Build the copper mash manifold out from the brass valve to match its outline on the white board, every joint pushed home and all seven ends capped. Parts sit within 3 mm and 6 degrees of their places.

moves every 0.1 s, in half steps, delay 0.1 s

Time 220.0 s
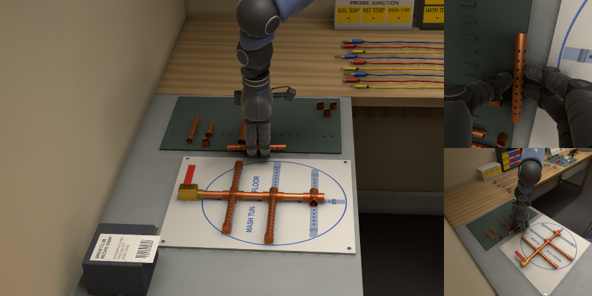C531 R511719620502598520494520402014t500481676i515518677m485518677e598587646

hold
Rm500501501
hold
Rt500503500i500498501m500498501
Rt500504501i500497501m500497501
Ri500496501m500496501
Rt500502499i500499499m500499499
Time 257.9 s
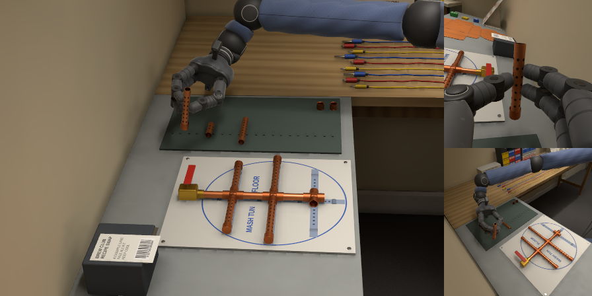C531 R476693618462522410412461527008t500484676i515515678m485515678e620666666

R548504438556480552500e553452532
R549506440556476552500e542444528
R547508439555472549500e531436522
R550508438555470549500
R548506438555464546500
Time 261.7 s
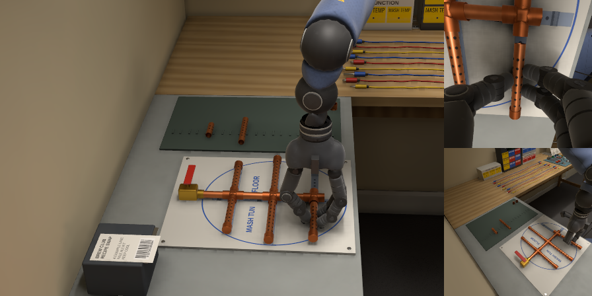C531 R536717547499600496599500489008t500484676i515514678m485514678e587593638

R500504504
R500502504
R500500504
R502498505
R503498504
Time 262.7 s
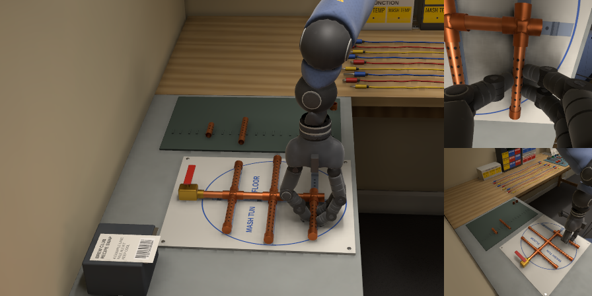C531 R536718550499600496599500489008t500484676i515514678m485514678e588593640

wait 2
R500496500t500508497i500493497m500493497
Rt500499500i500499500m500499500
R500494500t500498500i500501500m500502500
R500494500t500498500i500503500m500503500
R499488497t500497500i500504500m500504500
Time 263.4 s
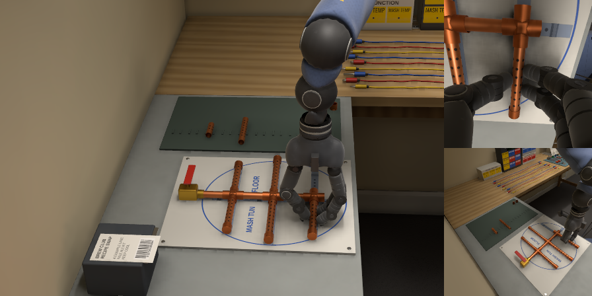C531 R536717550499600496599500489012t500481677i515516678m485516678e589593640

R500484496500498500500t500493500i500508500m500508500
R502476496502488501500t500485500i500516500m500516500
R501470498502472501500t500478500i500522500m500523500
R499474497504450500500t500474500i500526500m500527500e502468488
R499484497504432500500t500473500i500528500m500528500e497468480
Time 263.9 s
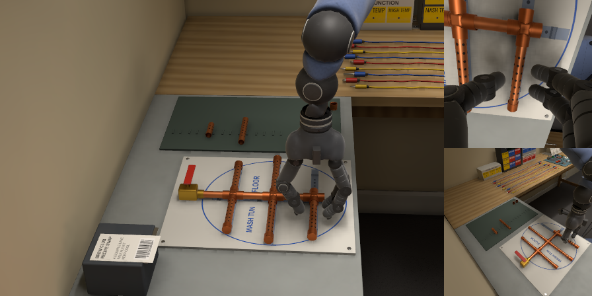C531 R536712550499600498600501509058t500459677i515539678m485539678e590588639

R500492496506422501500t500473500i500528500m500528500e495472481
R502492496504418500500t500473500i500528500m500528500e497476485
R502492496505418498500t500473499i500526500m500522500e495476484
R501492498505420498500t500480500m500520500e496476482
R499492497505420498500t500488499i500513499m500513499e496476482
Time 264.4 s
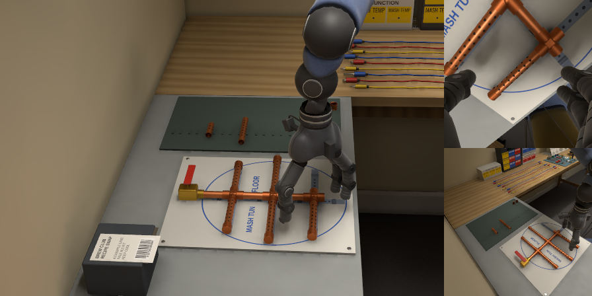C531 R536710550500600502569499573139t500417677i515579679m485578679e588580633

R500494500505422498500e498478483
R500496500504430497500
R500498500504440497500i500501500m500501500
R500500500504456497500
R500502500501472498500
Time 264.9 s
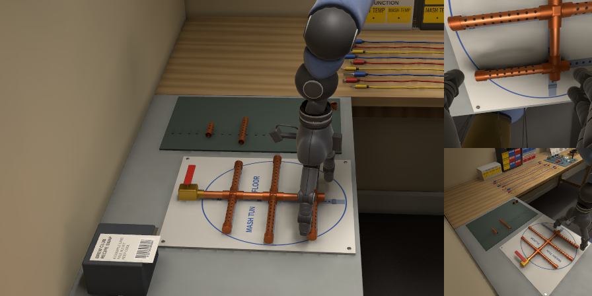C531 R536710551500600505520495598150t500413676i515586678m485586678e587575629

R500500500501486498500
hold
R502498496
hold
hold
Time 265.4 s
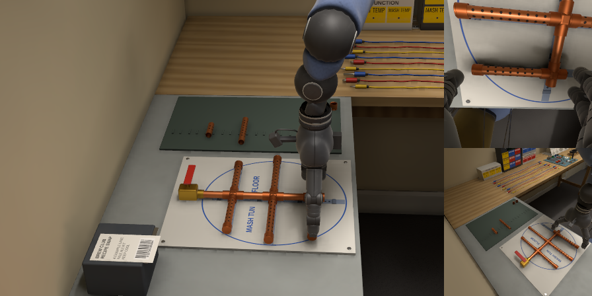C531 R536710551500600506511494599151t500413676i515586678m485586678e587575629

hold
R500506496500502500500
R498514495500504500500
R498524495
R499526497e488516498
R499520497
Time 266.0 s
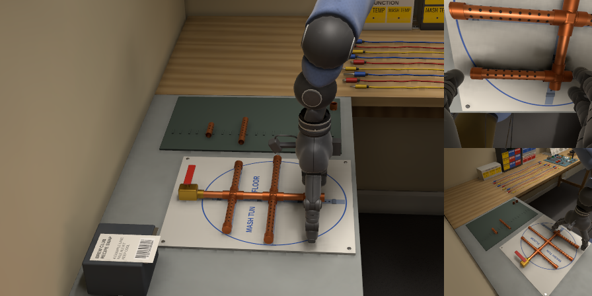C531 R536715551501600506513494599151t500413676i515586678m485586678e585578628

R499512497
hold
hold
hold
Rt500509500i500491500m500491500
R501500498502500501500t500513500i500488500m500488500
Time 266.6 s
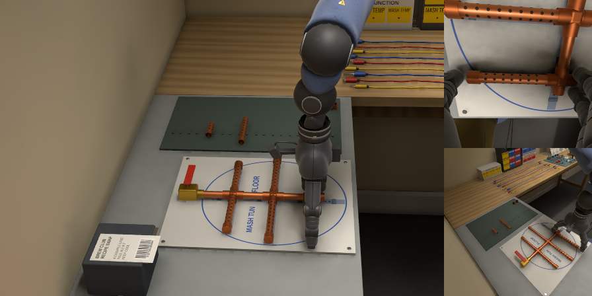C531 R536717551500600506513494599147t500415677i515584678m485584678e584579628

R502500501t500512500i500488500m500488500
R503500504500498500500t500502501i500500501m500499501
R503500504t500504503i500495502m500495502
R503502506500496500500t500516505i500487504m500487504
Rt500530504i500479503m500479503
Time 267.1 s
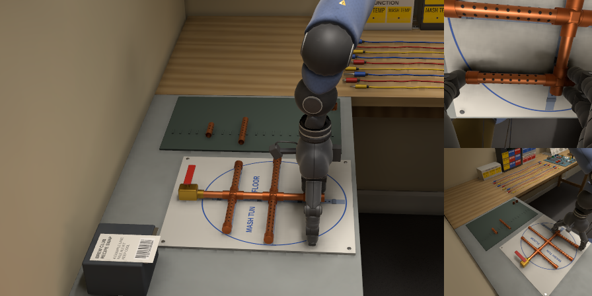C531 R536717552500600506512494599136t500419677i515577679m485578678e585579629

R503504504t500532504i500479503m500479503
Rt500531502i500478501m500477502
R500506500501500498500t500527501i500478501m500476502
R501508498503500499500t500528500i500478501m500476501
hold
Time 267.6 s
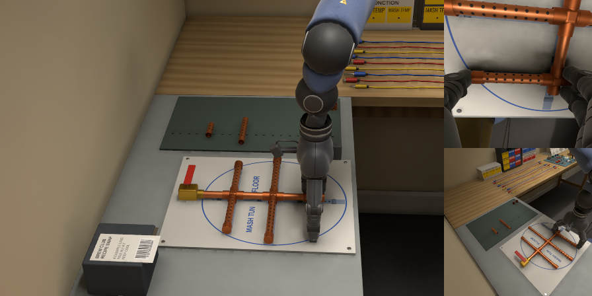C531 R536717552500600507511493599123t500427678i515571679m485574679e585579628

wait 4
R501504498t500518502i500486501m500484502
Rt500504501i500497501m500496501
R501502498t500499500i500501500m500501500
R501498498t500498500i500502500m500503500
R501486498t500497500i500503500m500504500
R501470498
